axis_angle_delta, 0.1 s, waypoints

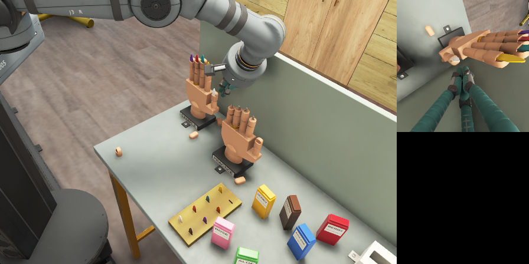R 645 202 131, -22 46 -86, -86 32 40, 3. Base. Camera 625 -529 682, -5 70 -71, 99 11 4

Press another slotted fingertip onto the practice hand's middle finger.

position: 0.0 0.3 -1.8; rotation: 0.75 -0.66 -0.01 0.1; gripper: 0.7
base: 0.0 0.0 0.0
